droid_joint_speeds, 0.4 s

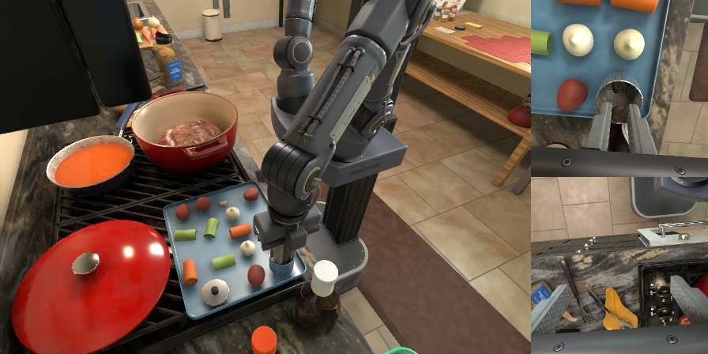R joints -4 -18 -6 98 -22 99 -6, 266 -345 302, 0 0 -100, 0 100 0, 110. L joints 14 20 -19 96 -13 54 64, 409 451 59, 0 0 -100, -100 0 0, 17. Torso joints 589. Base. Camera 575 742 575, -29 -67 -68, -92 40 0

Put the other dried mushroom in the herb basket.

[0.00, 0.00, 0.00, 0.00, 0.00, 0.00, 0.00, 0.00, 0.00, 0.00, 0.00, 0.00, 0.00, 0.00, 0.00, 0.74, 0.000, 0.000, 0.000, 0.000]
